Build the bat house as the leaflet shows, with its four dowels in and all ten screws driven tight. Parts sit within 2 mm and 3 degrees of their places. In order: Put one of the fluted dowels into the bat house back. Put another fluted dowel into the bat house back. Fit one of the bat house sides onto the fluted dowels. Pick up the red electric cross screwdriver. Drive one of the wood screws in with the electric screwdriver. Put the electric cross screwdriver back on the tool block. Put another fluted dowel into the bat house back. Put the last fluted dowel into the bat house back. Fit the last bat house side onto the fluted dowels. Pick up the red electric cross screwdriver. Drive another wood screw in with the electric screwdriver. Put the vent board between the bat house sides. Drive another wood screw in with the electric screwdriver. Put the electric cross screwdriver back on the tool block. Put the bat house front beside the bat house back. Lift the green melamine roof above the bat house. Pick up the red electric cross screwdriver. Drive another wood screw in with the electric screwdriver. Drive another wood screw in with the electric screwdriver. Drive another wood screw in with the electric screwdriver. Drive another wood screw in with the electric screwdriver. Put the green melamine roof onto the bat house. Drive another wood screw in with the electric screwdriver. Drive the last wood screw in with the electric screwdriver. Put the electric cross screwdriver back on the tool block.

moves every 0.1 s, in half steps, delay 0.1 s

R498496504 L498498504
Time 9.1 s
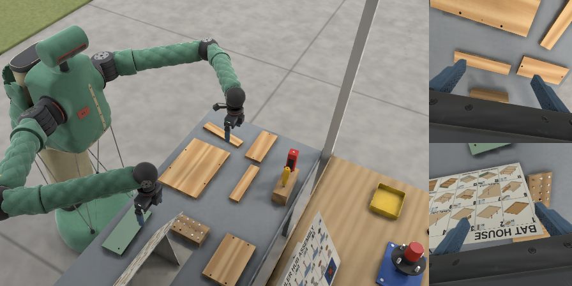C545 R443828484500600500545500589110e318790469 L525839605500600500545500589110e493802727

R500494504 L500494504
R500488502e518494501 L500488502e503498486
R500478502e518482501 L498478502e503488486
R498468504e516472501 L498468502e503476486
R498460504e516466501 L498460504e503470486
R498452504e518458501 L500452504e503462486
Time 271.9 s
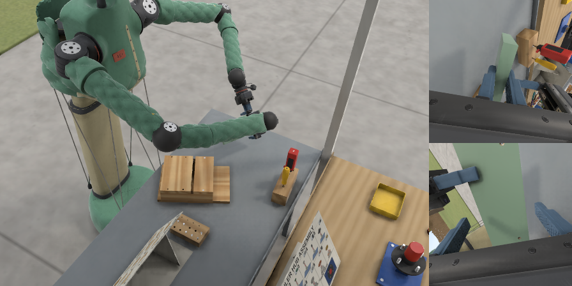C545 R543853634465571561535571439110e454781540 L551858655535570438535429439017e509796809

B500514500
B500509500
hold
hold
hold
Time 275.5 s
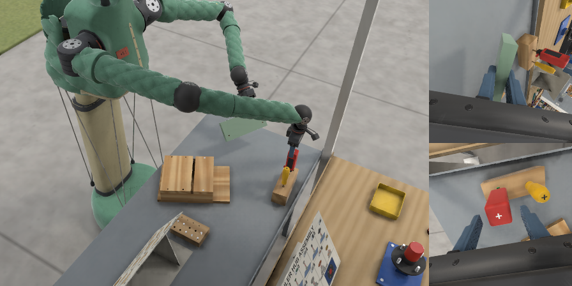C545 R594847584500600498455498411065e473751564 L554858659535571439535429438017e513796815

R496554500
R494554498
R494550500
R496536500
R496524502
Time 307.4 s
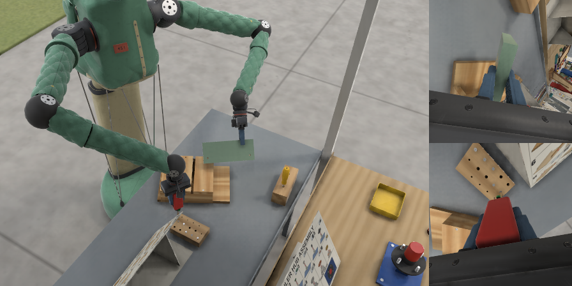C545 R464855519500600500412500453042e353737526 L537859606508571430505430429017e564796765

hold
R494490500
R494472500
R496446500
R498426502e498468504
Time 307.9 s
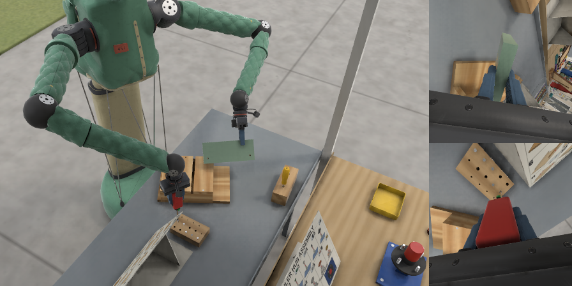C545 R464853519500600500412500453042e352736526 L537859606508571431505430429017e564796765

R498418504e500466504
R498414508500498500500e500470504
R498414530500494500500e500466506
R500420560500490500500e506462508
R506440599500482500500e518472507
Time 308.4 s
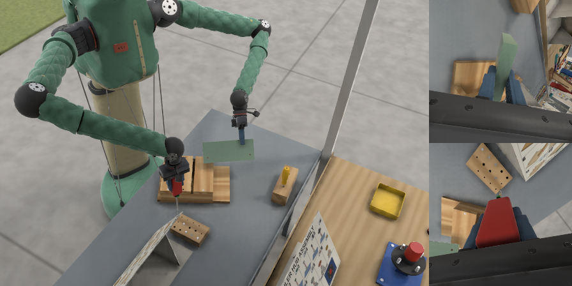C545 R464832523501600499413500451042e348725528 L537859606508571430505430429017e563795765

R507468627500478500500e530482506
R508486643502474500500e540490504
R508488641502474500500e550490507
R508488643500474500500e556490507
R506486641500476500500e564490510
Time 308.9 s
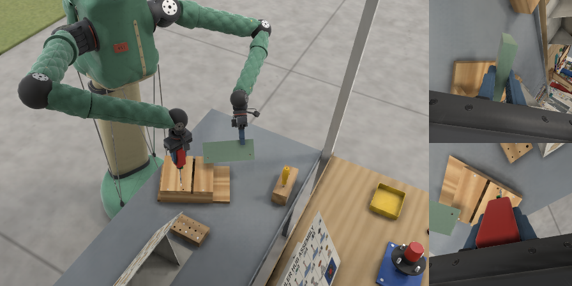C545 R466826556501600500425500434042e353717530 L537859606508571430505430429017e564796765

R506486645502474500500e571490512
R506488643502474500500e575492514
R508488641502474500500e581496517
R506490631500478500500e583500519
R504512604500482500500e579510517
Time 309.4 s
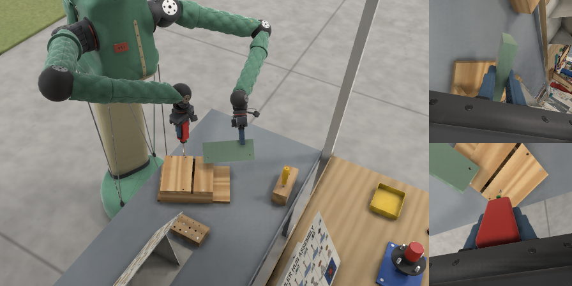C545 R469823592500600500442500419042e369713534 L537859606508571430505430429017e564796765

R502534576500486500500e569524512
R500538538e546532505
R497528514502498500500e524530499
R496512502e512518499
hold
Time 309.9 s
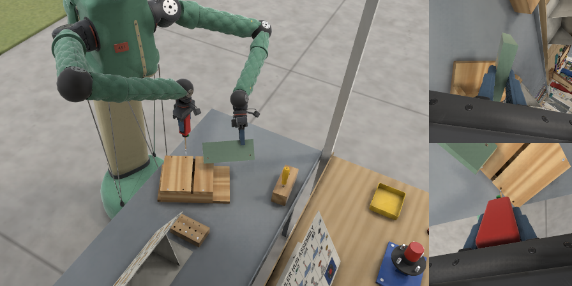C545 R469831606500600500449500414042e382716536 L537859606508571430505430429017e564796764

R496496502
hold
hold
R498500500
R496504500
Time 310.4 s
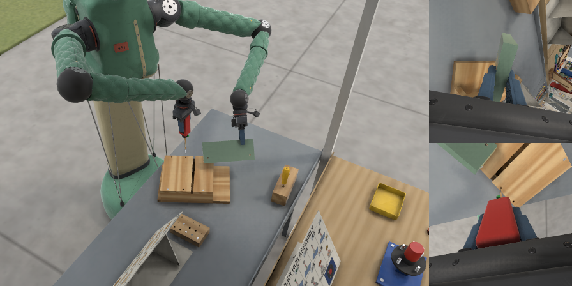C545 R469831606500600500449500414042e382716536 L537859606508571430505430429017e564796765

R496508500
R496508500
R496506500
R496506500
R498506502
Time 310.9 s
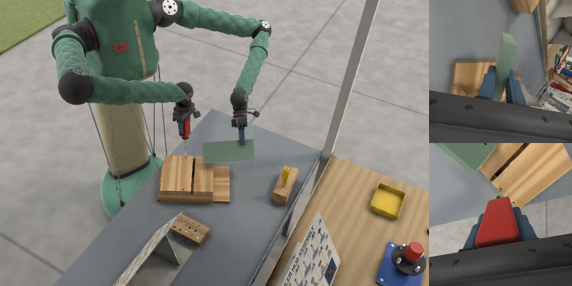C545 R469835605500600500449500414042e383718536 L537859606508571430505430429017e564796764

R498508502
R498508502
R496508500
R496506500
R496508500
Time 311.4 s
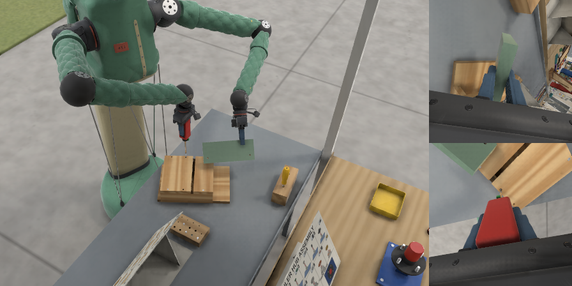C545 R469837605500600500449500414042e384720536 L537859606508571430505430429017e564796764

R496508502
R496508502
R498506500
R498508500
R496496502 L496496500500500500500
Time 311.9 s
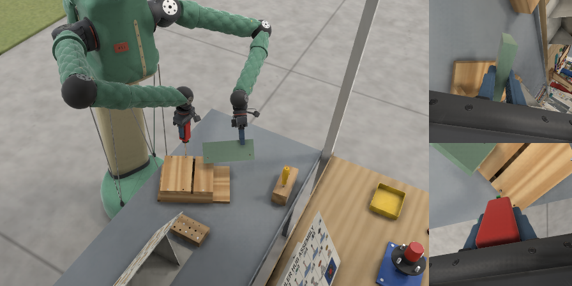C545 R469840605500600500449500414042e385722536 L537859606508571430505430429017e564796764

hold
hold
L498496502
hold
hold
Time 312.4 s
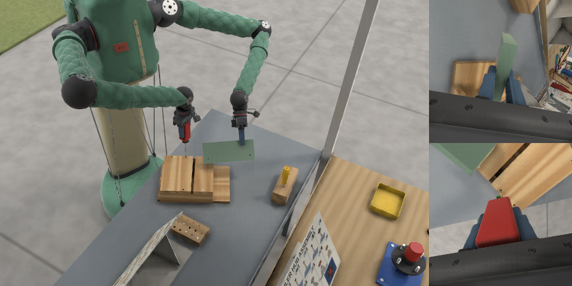C545 R469840605500600500449500414042e385722535 L537859606508572431505430428017e564796764

L496494502
R498500500
R498506500
R496510500
R496516500
R496522500
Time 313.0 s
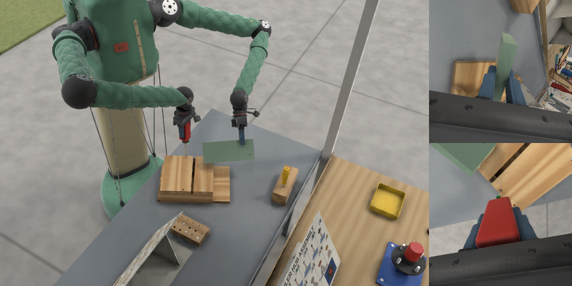C545 R469840605500600500449500414042e385723535 L537859606508572431505430429017e564796764

R496526502
R496528502
R494528500
R494530500
hold
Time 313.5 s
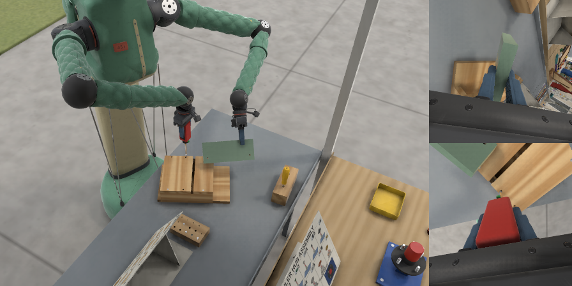C545 R470841606500600499449500414042e385723536 L537859606508572431505430429017e564796764

hold
hold
hold
hold
R494528502
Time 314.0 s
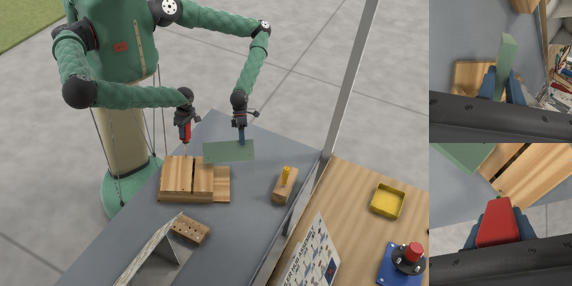C545 R470841605500600500449500414042e385723536 L537859606508572431505430429017e564796764

hold
hold
hold
hold
hold
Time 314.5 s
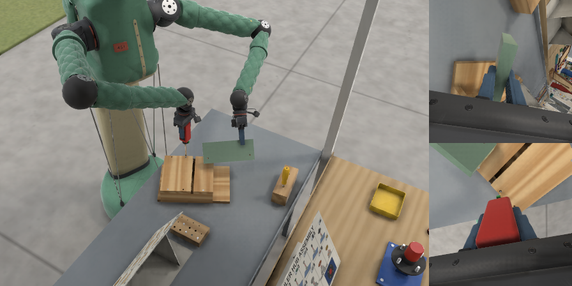C545 R469841605500600500449500414042e386724535 L537859606508572431505430429017e564796764

hold
R494526502
R494526502
R496528502
hold
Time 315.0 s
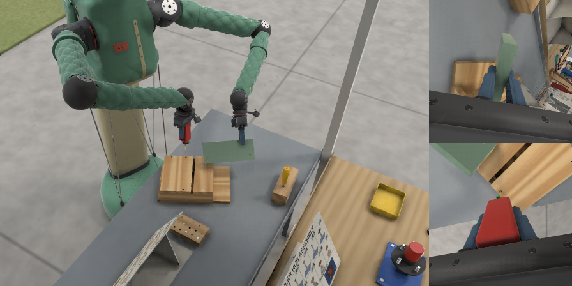C545 R469842605500600500449500414042e386724535 L537859606508572431505430429017e564796764

R494528502
R494528502
R494528502
R496530502
hold
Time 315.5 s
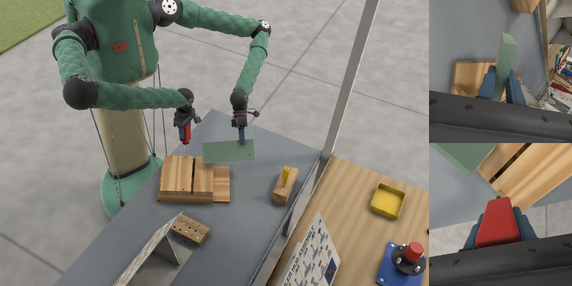C545 R469842605500600499449499414042e386724535 L537859606508572431505430429017e564796764

hold
R494528500
R494528500
R494528502
R494528502
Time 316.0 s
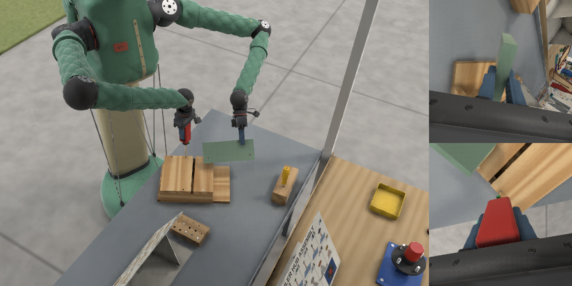C545 R470843605500600500449500414042e386725535 L537859606508572431505430429017e564796764

R494528502
R496528502
R496530502
hold
hold
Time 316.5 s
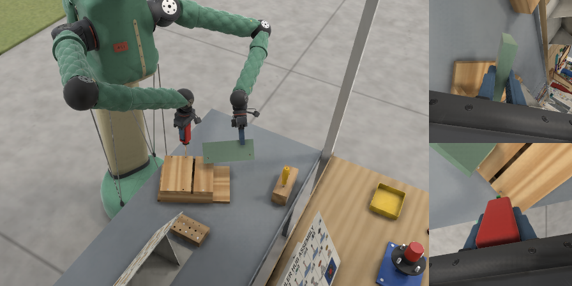C545 R470843605499600499450499414042e386725535 L537859606508572431505430429017e564796764

hold
hold
hold
hold
hold
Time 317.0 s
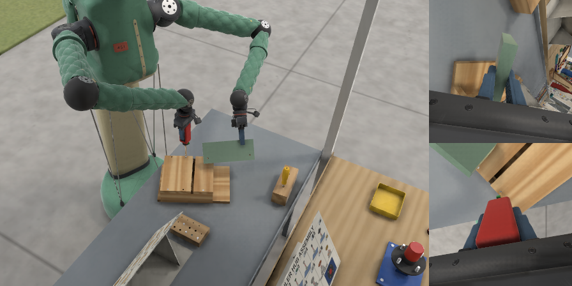C545 R470844605500600500450499414042e386725535 L537859606508572431505430429017e564796764

R494526502
R494528502
hold
R496528500
R496528500
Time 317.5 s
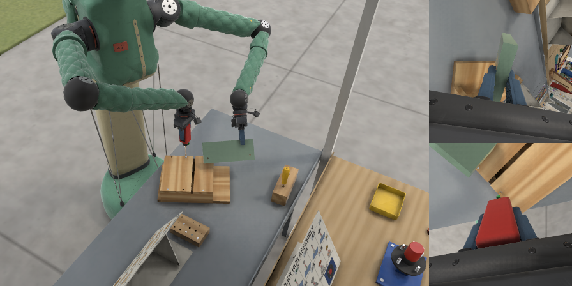C545 R469844605500600499450499413042e386725535 L537859606508572431505430429017e564796764

hold
R494528502
hold
R494528502
hold
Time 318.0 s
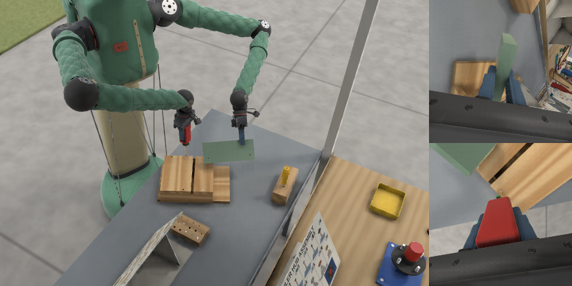C545 R469845605500600500450499413042e386726535 L537859606508572431505430429017e564796764

R496528502
hold
R496528502
R494528500
hold
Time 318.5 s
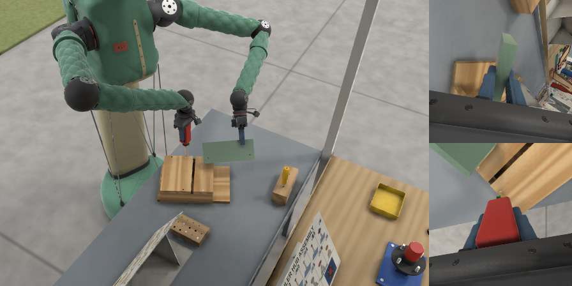C545 R470845605500600499450499413042e387726535 L537859606508572431505430429017e564796764

R494528502
hold
R496528502
hold
hold
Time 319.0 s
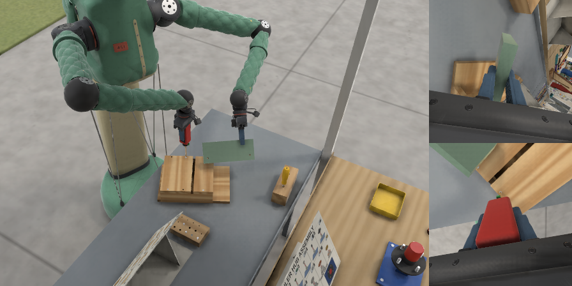C545 R469845605500600499451499413042e387726535 L537859606508572431505430429017e564796764

hold
hold
R494514500
R494494500
R496462496
R495434486500508500500e478464501
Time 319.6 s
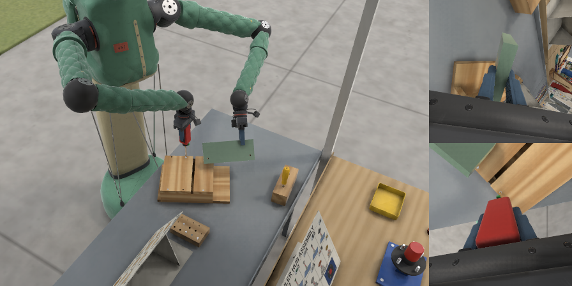C545 R469845605500600501449500414042e385727535 L537859606508572431505430428017e564796764

R495442448498520498500e458470494
R493474407498534500500e445494485
R495500376500542500500e439516480
R498506364500544500500e445520483
R498510360500546500500e451522485
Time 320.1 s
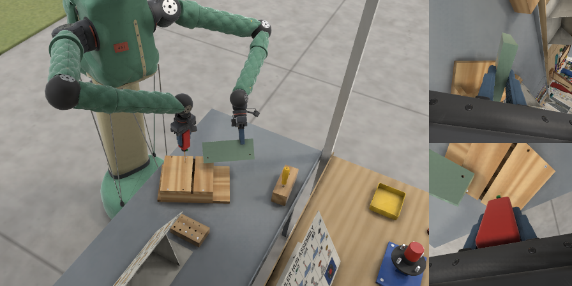C545 R469837581500600500426500432042e369722531 L537858606508572431505430429017e564796764

R500508362498546498500e459522488
R498506364498546498500e467522490
R496504366498546500500e473526490
R496506364500548500500e484526493
R498506368500546498500
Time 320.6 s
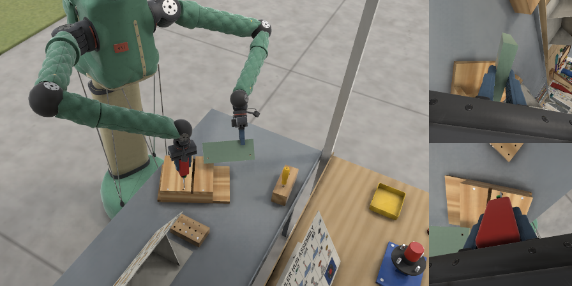C545 R470839549500600500407500464042e359725529 L537859606508572431505430429017e564795765

R498506364498546498500
R497512376498542500500
R498528406498532500500
R500542438498522500500
R498542470498510500500
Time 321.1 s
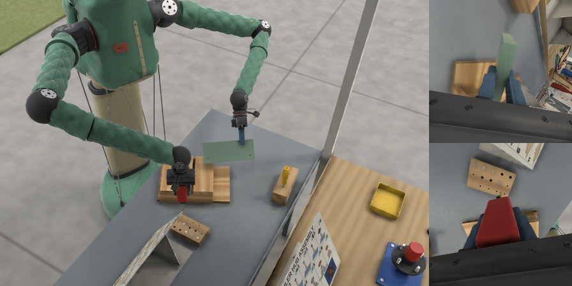C545 R470845518500600500400500499042e356731527 L537859606508572431505430428017e564796765

R498526492
R498512502500500498500
hold
hold
hold
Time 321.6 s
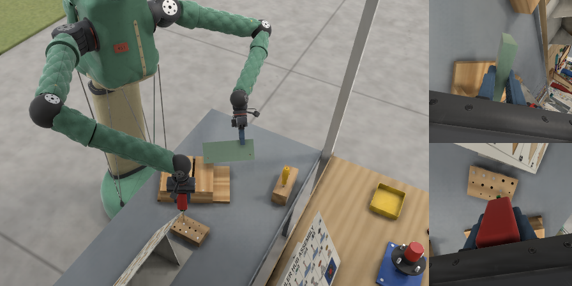C545 R470851516501600500400501502042e357736527 L537859606508572431505430429017e564795765

R496504502
R496512502e522512501
R496516502e524514501
R498512500e522518501
R498512502e518528499
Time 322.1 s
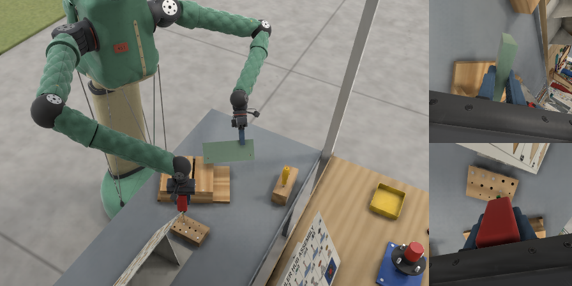C545 R470854516501600500400501502042e358736527 L537859606508572431505430428017e564796765

R498508502e516526499
R496508502e520520499
R494508500500500500500
hold
hold
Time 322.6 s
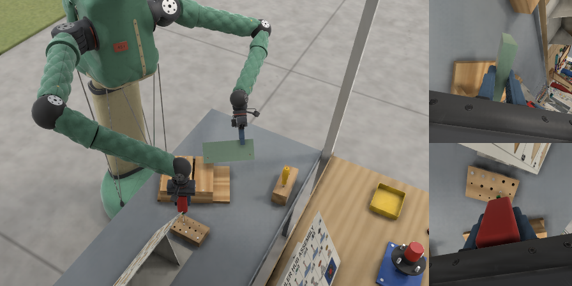C545 R471855515501600500400501502042e359738527 L537859606508572431505430429017e563795764

hold
hold
hold
hold
R496490502
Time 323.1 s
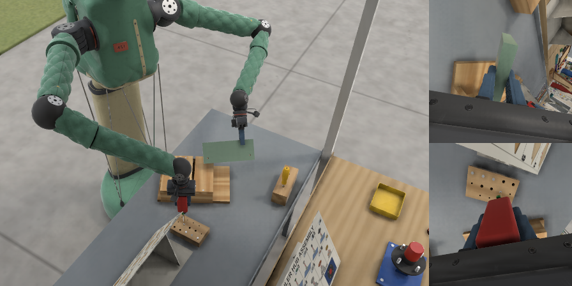C545 R471855515501600500400501502042e359738527 L537859606508572431505430429017e563795764

R496472502
R496448502
R496432502
R496424502
R498422506
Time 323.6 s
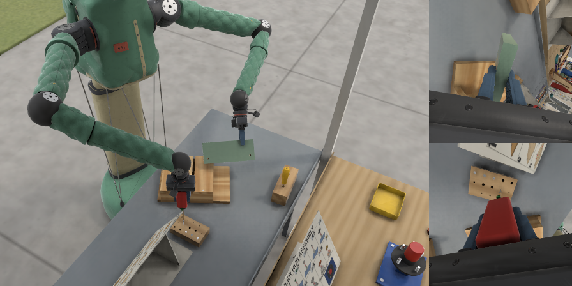C545 R470846515501600499400501502042e356733527 L537859606508572431505430428017e563795765

R495412520500496500500e500466506
R490410539500490500500e496458508
R481434579500482500500e492464508
R473466613500476500500e498476506
R470486634500472502500
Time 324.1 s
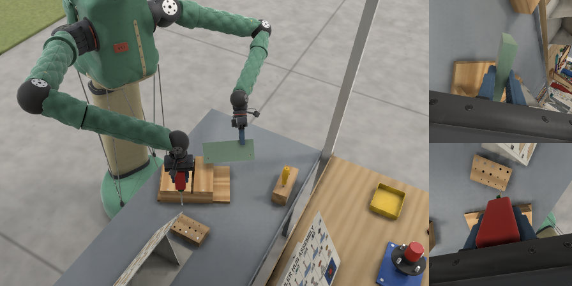C545 R468828527501600499400501493042e351722528 L537859606508572431505430429017e564795765

R472488633502470502500
R472490633502470500500
R472488631502470500500e516490503
R470488634500470500500e528486506
R470488634500470502500e536486506
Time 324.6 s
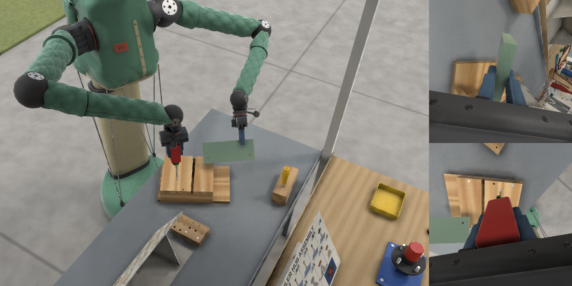C545 R461825561501600500405500467042e349717530 L537859606508572431505430429017e564796765

R470490634502470502500e542490506
R472488631502472500500e544494507
R474488631500472500500e556492509
R475494621500474500500e560496509
R478514597502478500500e560510507
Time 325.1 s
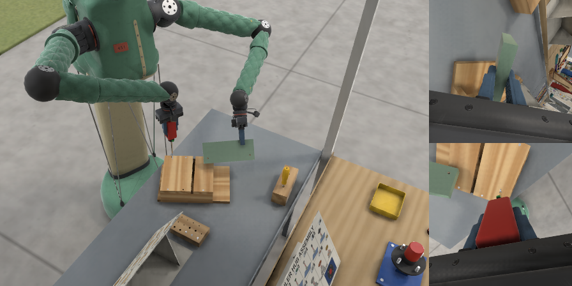C545 R454823595500600499417499444042e358712532 L537859606508572431505430429017e564796764

R484536563502486500500e550526501
R490540531502492500500
R493528512
R496512500
hold
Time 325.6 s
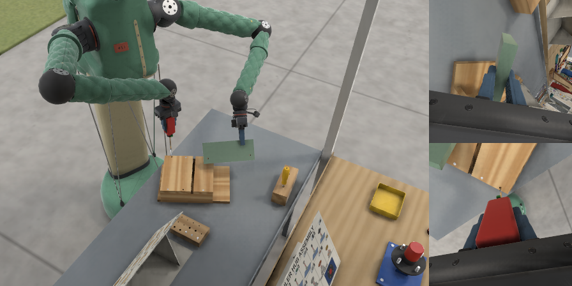C545 R452831606500600500422500437042e369715533 L537859606508572431505430428017e564796764

hold
hold
hold
hold
hold
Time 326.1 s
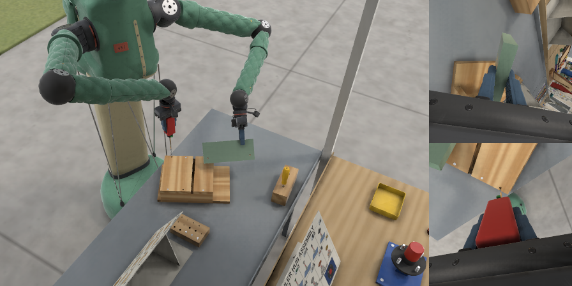C545 R452831606500600500422500437042e369716533 L537859606508572431505430429017e564796764

hold
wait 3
R498498500
R498502500
R498506500
R498506502
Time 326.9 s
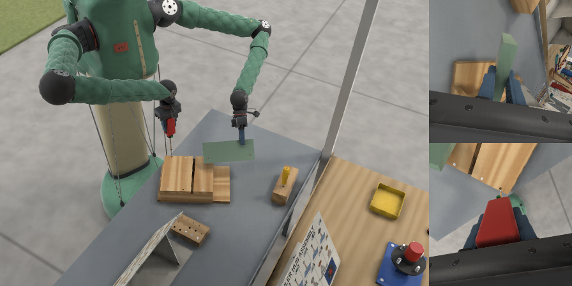C545 R452832606500600500422500437042e369716533 L537859606508572431505430429017e564796764

R498508502
R496508502
R496508502
R496506502
R496508502
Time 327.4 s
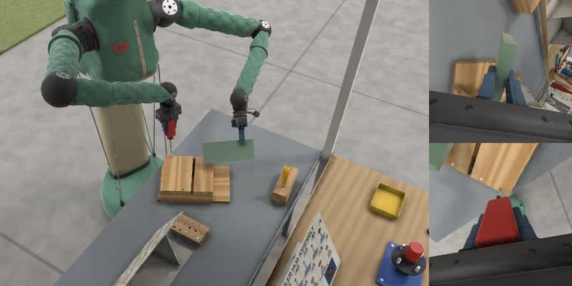C545 R452835606500600500422500437042e370718532 L537859606508572431505430429017e564796764

R496508500
R498508500
R498508500
R496508502e510508501
R496508502e510506501
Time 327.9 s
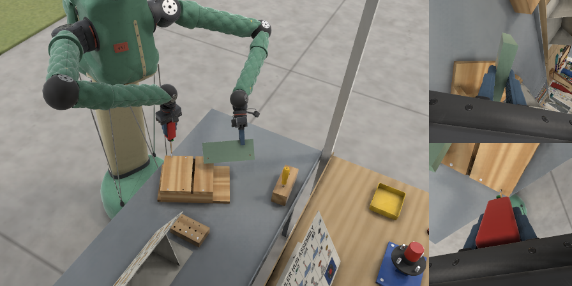C545 R452838606500600500422500437042e371721532 L537859606508572431505430429017e564796764

R496506502
R498506502
R498508500
R496496500 L496496500500500500500
hold
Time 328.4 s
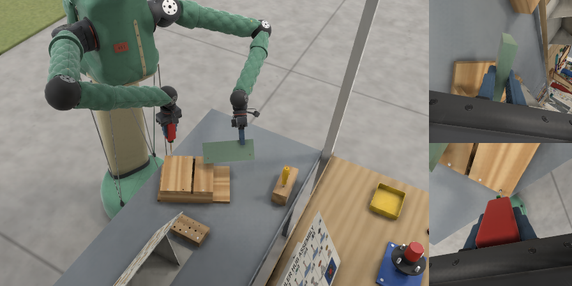C545 R452840606500600500422500437042e372721532 L537859606508572431505430429017e564796764

L498496500
hold
hold
hold
hold
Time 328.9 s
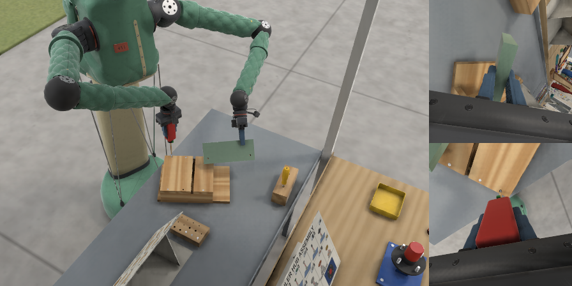C545 R452840606500600500422500437042e372721532 L537859606508572431505431428017e564796764

R498502502
R498508502
R496514500
R496520500
R496524500
